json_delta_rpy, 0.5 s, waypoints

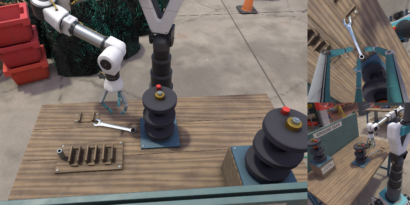R 482 -90 136, 1 -2 -100, -63 77 -3, 44, tips 0 -29 200, 25 14 200, -24 14 200. Base. Camera 1139 296 971, -65 -20 -73, -29 96 -1

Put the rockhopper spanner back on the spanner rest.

{"arm": {"position": {"x": 5.3, "y": -33.3, "z": -52.7}, "rotation": {"roll": 1.2, "pitch": 0.6, "yaw": 43.7}, "thumb": {"thumb_x": 0.0, "thumb_y": -0.1, "thumb_z": 0.0}, "index": {"index_x": 0.1, "index_y": 0.0, "index_z": -0.1}, "middle": {"middle_x": 0.1, "middle_y": 0.2, "middle_z": -0.1}}, "base": {"forward": -0.4, "left": 0.6, "turn_left": 0.0}}
